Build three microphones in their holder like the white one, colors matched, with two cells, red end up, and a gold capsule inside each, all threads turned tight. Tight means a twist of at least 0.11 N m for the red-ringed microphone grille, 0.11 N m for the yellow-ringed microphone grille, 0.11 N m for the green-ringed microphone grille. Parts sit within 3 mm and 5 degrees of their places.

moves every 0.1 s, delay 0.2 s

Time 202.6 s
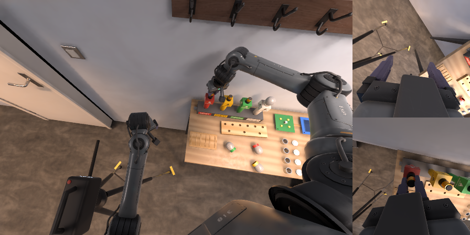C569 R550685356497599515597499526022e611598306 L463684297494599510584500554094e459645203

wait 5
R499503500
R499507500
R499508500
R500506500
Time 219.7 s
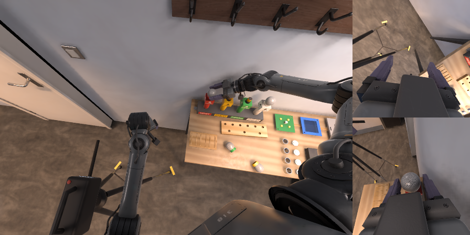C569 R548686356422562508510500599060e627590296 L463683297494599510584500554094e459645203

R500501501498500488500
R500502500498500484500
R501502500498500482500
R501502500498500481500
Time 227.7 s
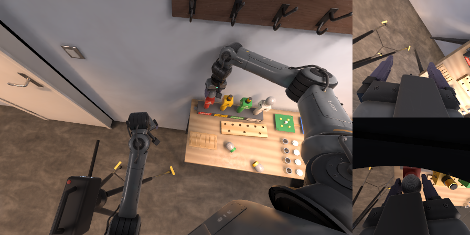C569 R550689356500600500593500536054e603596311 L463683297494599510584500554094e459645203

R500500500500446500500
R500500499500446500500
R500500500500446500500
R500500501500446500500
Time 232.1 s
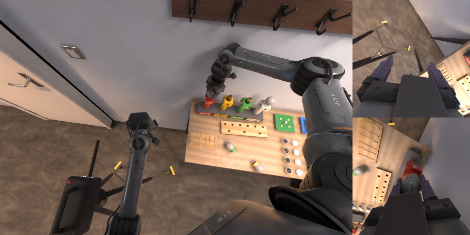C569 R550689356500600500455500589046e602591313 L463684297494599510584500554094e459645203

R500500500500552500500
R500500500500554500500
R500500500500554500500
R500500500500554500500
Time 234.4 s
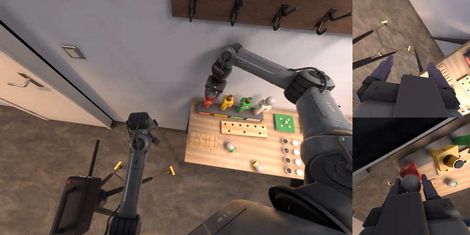C569 R550689356500600500595500468054e602599310 L463683297494599510584500554094e459645203

R500500500500446500500
R500499500500446500500
R500500500500446500500
R500500500500446500500
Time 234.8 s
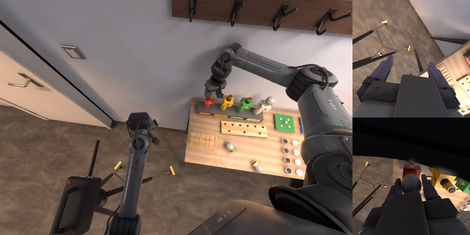C569 R550689356500600500589500545054e602596312 L463684297494599510584500554094e459645203

R500500500500446500500
R500500500500446500500
R500500500500446500500
R500500500500446500500e500491504
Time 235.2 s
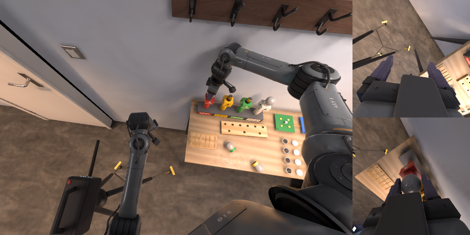C569 R550689356500600500527500596054e602594312 L463684297494599510584500554094e459645203

R500500500500450500490
R500499501500470500500
R500500500500492500500
R500500500500502500500
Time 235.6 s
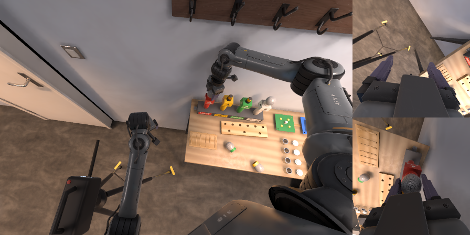C569 R550689356500600500453500588054e602590314 L463683297494599510584500554094e459645203

R500500500500507500500
R500500500500525500500
R500500500500544500497
R500500500500553500497
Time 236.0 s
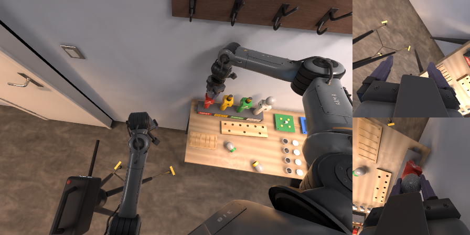C569 R550689356500600500460500592046e602591313 L463683297494599510584500554094e459645203

R500500500500554500500
R500500500500554500500
R500500500500555500500
R500500501500554500500
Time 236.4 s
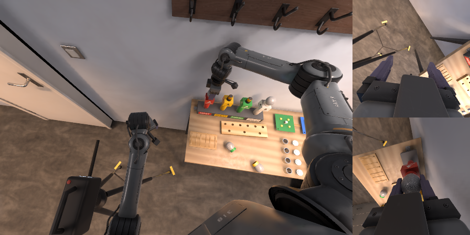C569 R550689356500600500538500593046e603594312 L463683297494599510584500554094e459645203

R500500501500554500500e500503498
R500500500500554500500
R500500500500554500500
R500500500500554500500
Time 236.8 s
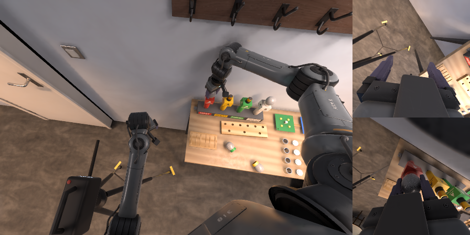C569 R550689356500600500594500534046e602597311 L463683297494599510584500554094e459645203

R500500500500551500508
R500500500500530500500
hold
R500500500501498500500
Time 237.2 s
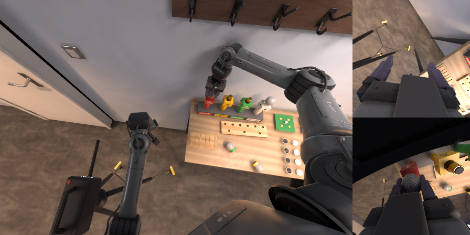C569 R550689356500600500591500460046e602599310 L463683297494599510584500554094e459645203

R500500500501493500500
R500500500500475500500
R500500500500455500500
R500500501500447500500e500491504
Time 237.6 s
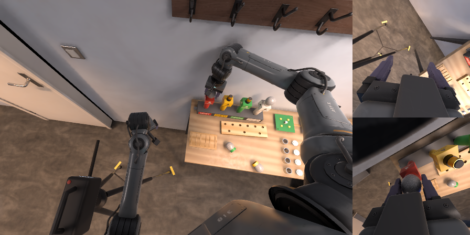C569 R550689355500600500594500467054e603599310 L463683297494599510584500554094e459645203

R500500500499446500500
R500499500500446500500
R500500500500446500500
R500500500500446500500
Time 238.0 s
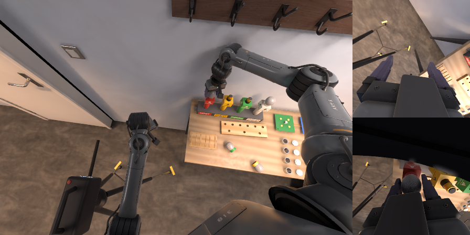C569 R550689356500600500589500545054e603596312 L462683297494599510584500554094e459645203

R499500500500446500500
R500500500500445500500
R500500500500445500500
R500500500500446500500e500491503
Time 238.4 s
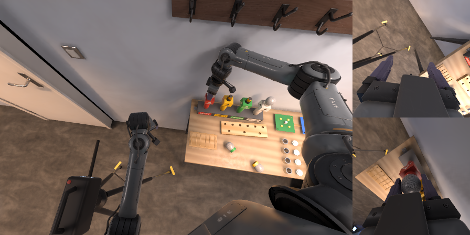C569 R550689356500600500527500596054e602594313 L463684297494599510584500554094e459645203

R500500500500451500490
R501499501500471500500
R501500499500492500500
R500500500500502500500
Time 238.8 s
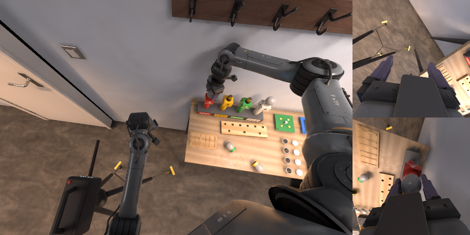C569 R550689356500600500453500588054e602591314 L463684297494599510584500554094e459645203

R500500500500507500500
R500500500500525500500
R500500500500544500496
R500500500500553500500
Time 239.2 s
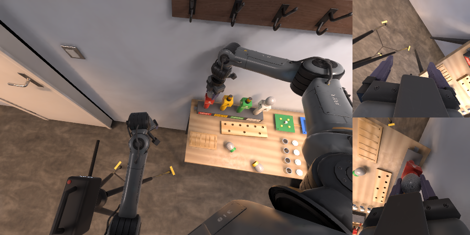C569 R550689356500600500460500592046e602592313 L462684297494599510584500554094e459645203

R500500500500554500500
R499500500500554500500
R499500501500554500500
R500500501500554500500e500504499
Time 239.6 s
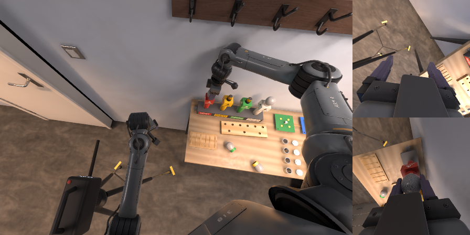C569 R550689355500600500538500593046e603595312 L463684297494599510584500554094e459645203

R500500500500554500500
R500500500500554500500
R500500500500555500500
R500500500500554500500
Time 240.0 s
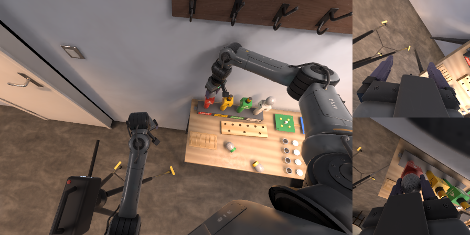C569 R550689356500600500594500534046e603597311 L463683297494599510584500554094e459645203

R500500500500550500500
R500500500500531500500
R500500500500511500500
hold
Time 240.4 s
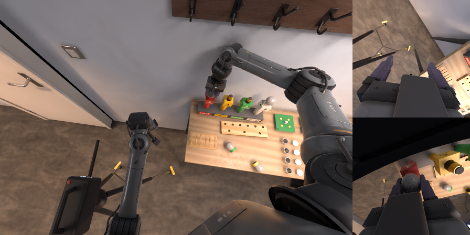C569 R550689356500600500591500460046e603599310 L463683297494599510584500554094e459645203

hold
R500500500500498500510
R500500500500497500508
R500500500500497500500
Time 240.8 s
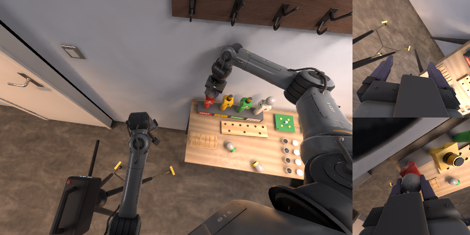C569 R550689356500600500590500456046e602600310 L463683297494599510584500554094e459645203

R500500501500493500500
R500500501500474500500e501494502
R500500500500455500500
R500500500500448500500
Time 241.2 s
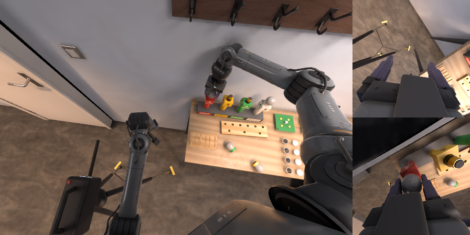C569 R550689356500600500594500467054e602598311 L463683297494599510584500554094e459645203

R500500500500447500500
R500500499500446500500
R500500500500446500500
R500500500500446500500
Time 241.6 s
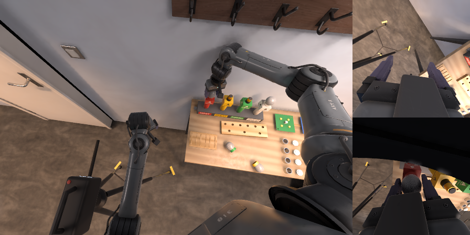C569 R550689356500600500589500545054e603596312 L463683297494599510584500554094e459645203

R500500500500446500500e500491503
R500500500500445500500
R500500501500445500500
R500500500500446500500
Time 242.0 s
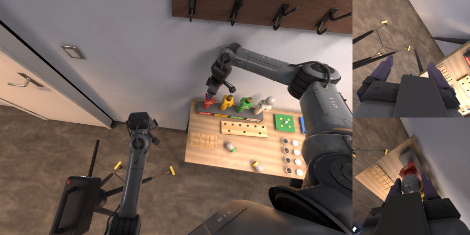C569 R550689356500600500527500596054e602593313 L463683297494599510584500554094e459645203

R500500500500450500490
R500500500500471500500
hold
R501500499500502500500
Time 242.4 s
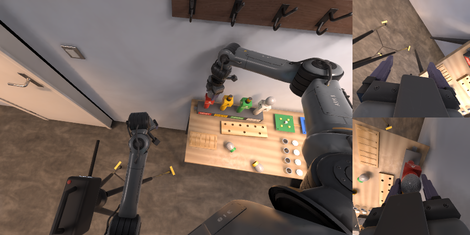C569 R550689356500600500453500588054e602591313 L463684297494599510584500554094e459645203

R501500500500507500500
R500500500500525500496
R500500500500545500500
R500500500500553500500
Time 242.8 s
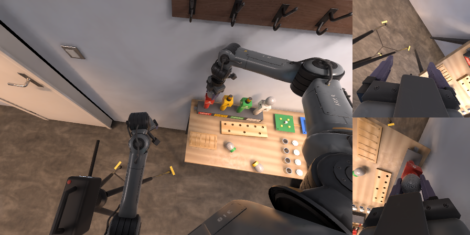C569 R550689356500600500460500592046e603592313 L463683297494599510584500554094e459645203

R500500500500554500500e500503499
R500500500500554500500
R500500500500554500500
R500500500500554500500
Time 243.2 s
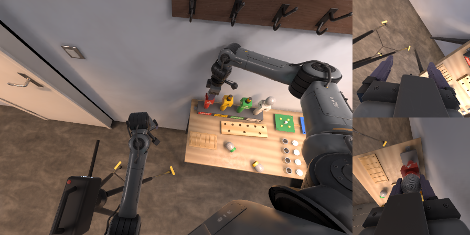C569 R550689356500600500538500592046e603594312 L463683297494599510584500554094e459645203

R500500501500554500500
R500500501500554500500
R500500500500554500500
R500500500500554500500
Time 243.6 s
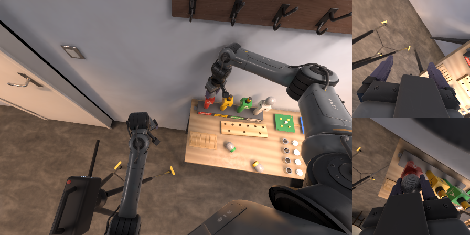C569 R550689356500600500594500534046e602597311 L463683297494599510584500554094e459645203

R500500500500550500510e501503498
R500500500500530500508
R500500500501508500500
R500500500501498500500
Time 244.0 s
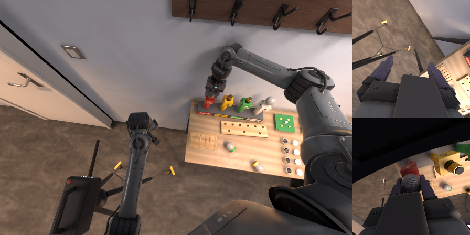C569 R550689356500600500592500460046e602599310 L463683297494599510584500554094e459645203

R500500500500493500500
R500500501500476500500
R500500500500458500500
R500500500500450500500
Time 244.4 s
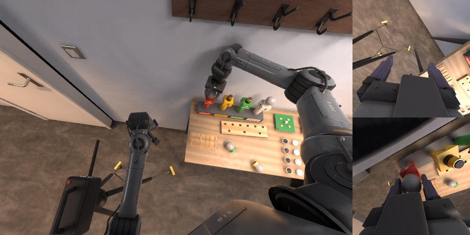C569 R550689356500600500594500467054e603598310 L463683297494599510584500554094e459645203

R500500500500449500500
R500499500500449500500
R500500500500449500500
R500500500500448500500e499492504
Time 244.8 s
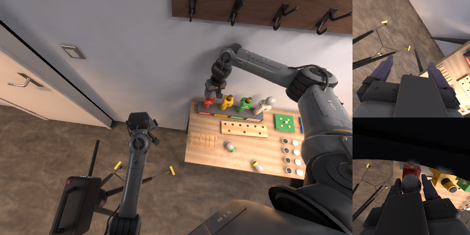C569 R550689356500600500591500541054e603596311 L463683297494599510584500554094e459645203

R500500500500448500500
R500499501500449500500
R500500500500449500500
R500500500500449500500
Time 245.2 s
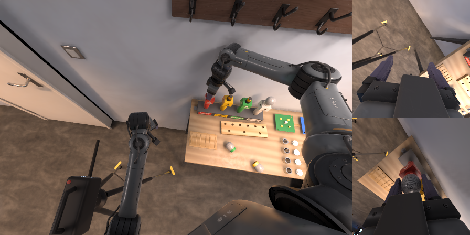C569 R550689356500600500535500594054e603593312 L463683297494599510584500554094e459645203

R500500500500453500490
R500500500500472500500
hold
R500500500500502500500
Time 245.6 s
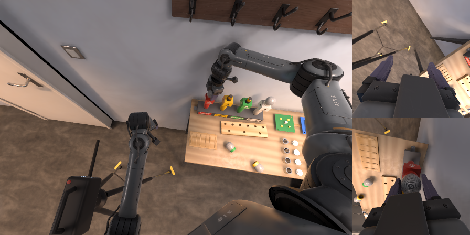C569 R550689356500600500465500594054e602592313 L463683297494599510584500554094e459645203

R500500500500507500500
R500500500500523500497
R500500500500540500500
R500500500500547500500e499502500
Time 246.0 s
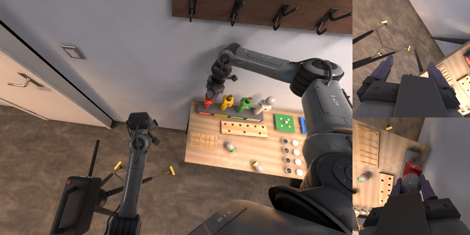C569 R550689356500600500472500596046e603592313 L463683297494599510584500554094e459645203

R500500500500549500500
R500500500500549500500
R500500500500549500500
R500500501500548500500
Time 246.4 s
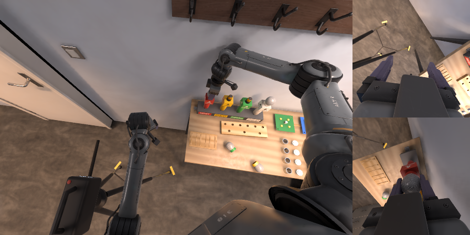C569 R550689356500600500542500591046e603594312 L463683297494599510584500554094e459645203

R500500501500548500500
R500500501500549500500
R501500500500546500500
R501500499500529500500
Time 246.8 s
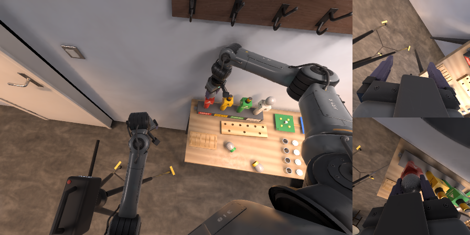C569 R550689356500600500592500539047e603597311 L462683297494599510584500554094e459645203

hold
R500500501
hold
R500500501500501500514
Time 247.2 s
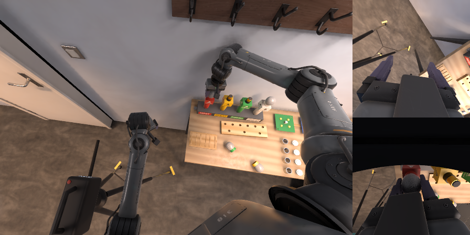C569 R550689356500600500600500506046e603598311 L463683297494599510584500554094e459645203

hold
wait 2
R500500500
hold
R500498499
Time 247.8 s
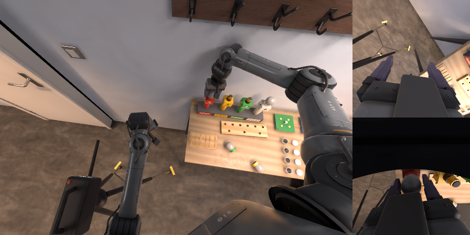C569 R550689356500600500600500505060e603598311 L463683297494599510584500554094e459645203

R500486500e503487504
R501474500500499500510e506477507
R503472498500495500500e510476504
R505477493500489500500e512479501
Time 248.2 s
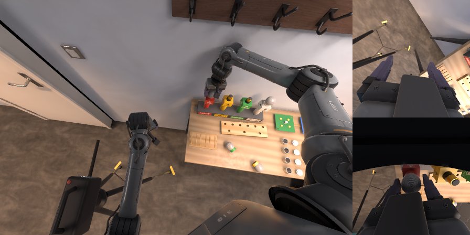C569 R550685356500600500600500505060e604593312 L462683297494599510584500554094e459645203

R506486490499485500500e510483500
R508495489499482500500e510487498
R508500489500481500500
R508501489500481500500
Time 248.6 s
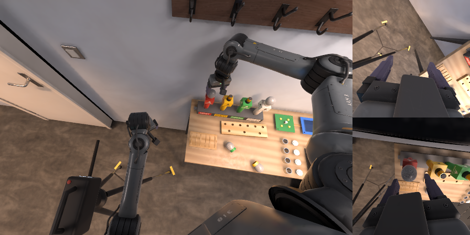C569 R553677352500600500597500523070e609585312 L463683297494599510584500554094e459645203

R508501489500481500500
R509500490500482500500
R508500489500482500500
R508500489500481500500
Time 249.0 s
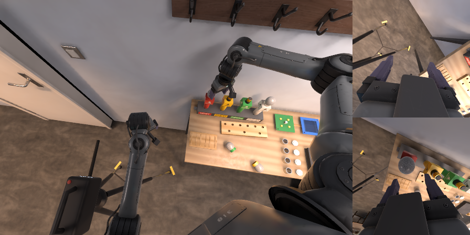C569 R556677348500600500586500551070e614583309 L463684297494599510584500554094e459645203

R508500489500481500500
R508500489500482500500
R508500489500482500500
R508500489500481500500
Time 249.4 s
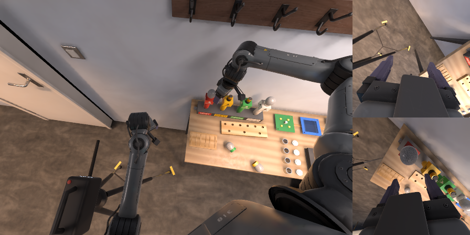C569 R560677343500600500568500573070e619582307 L463684297494599510584500554094e459645203

R508500489500481500500
R509500489499482500500
R508500489499482500500
R508500489500482500500
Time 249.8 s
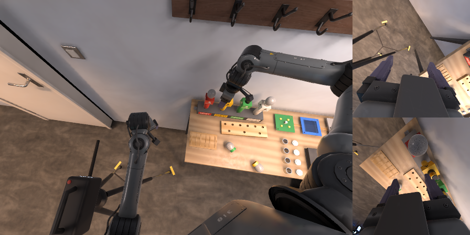C569 R564677338500600500544500590070e623580304 L463684297494599510584500554094e459645203

R508500489500481500500
R509500489500481500500
R508500489500482500500
R508501489500482500500
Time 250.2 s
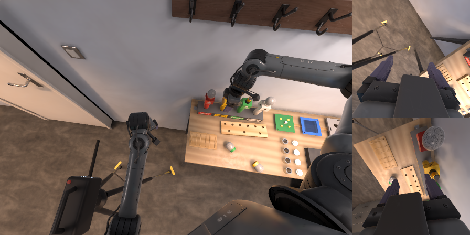C569 R568677333500600500516500599070e627577301 L463684297494599510584500554094e459645203

R509502488500481499500
R511503487500481499500
R512505485500482499500
R513507483501482498500
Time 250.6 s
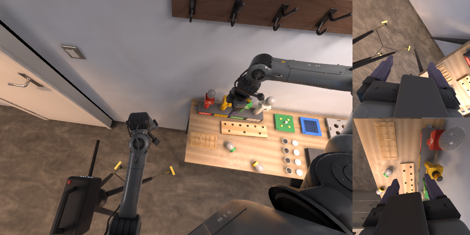C569 R572678328501600500487500599070e630575298 L463684297494599510584500554094e459645203

R513508482501482498500
R515509481501482497500
R517512480501482496500
R517513479502482497500
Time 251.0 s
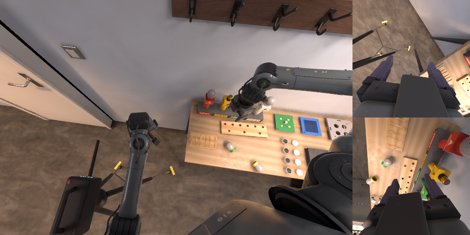C569 R578681320503600502460500592070e634573294 L463684297494599510584500554094e459645203

R517513479502482497500
R518513478503482497500
R517514478503482497500
R518514478503482497500
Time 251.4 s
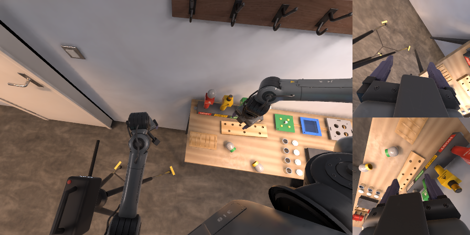C569 R585687311508600506436500577070e637571290 L463684297494599510584500554094e459645203

R517514479503482497500
R517514479503482498500
R516514479504481498500
R517513478504481498500
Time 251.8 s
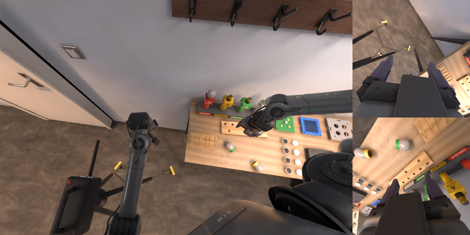C569 R593693301509599513417500556070e640568286 L463684297494599510584500554094e459645203

R516513478504482499500
R516513479504482499500
R516514479504482499500
R515514479505481500500
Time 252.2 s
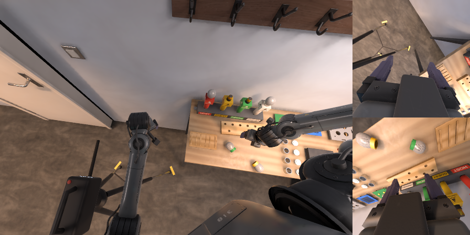C569 R601699291507597521405500530070e641567284 L463684297494599510584500554094e459645203

R515513479505481500500
R516513480505482500500
R515513480505482500500
R515513479505481501500
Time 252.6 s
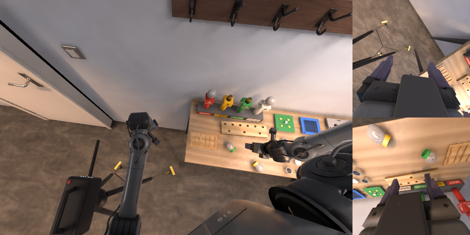C569 R608705282501596529400500502070e641573284 L463684297494599510584500554094e459645203

R514513479504481501500
R514513479504482501500
R515514478505482501500
R515514477504482502500
